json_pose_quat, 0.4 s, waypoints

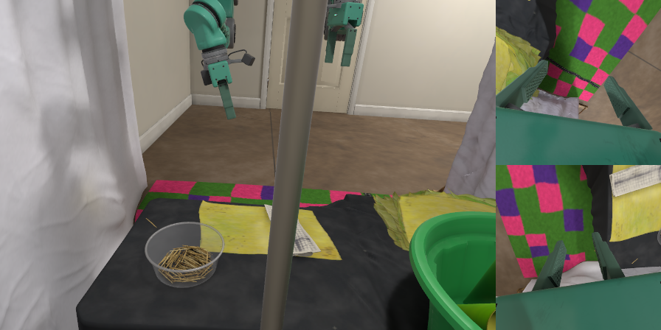R 329 -298 197, 13 26 -96, 96 -26 6, 46. L 329 10 345, 1 -2 -100, -98 22 -1, 104. Camera 1095 -560 405, -85 35 -39, 36 93 5
{"right": {"position": [0.329, -0.298, 0.197], "rotation": [0.065, -0.782, -0.606, -0.130], "gripper": 0.046}, "left": {"position": [0.329, 0.010, 0.345], "rotation": [0.001, 0.624, -0.781, 0.010], "gripper": 0.104}}

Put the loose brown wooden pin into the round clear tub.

{"right": {"position": [0.383, -0.387, 0.167], "rotation": [0.070, -0.880, -0.404, -0.240]}, "left": {"rotation": [0.001, 0.625, -0.781, 0.010]}}
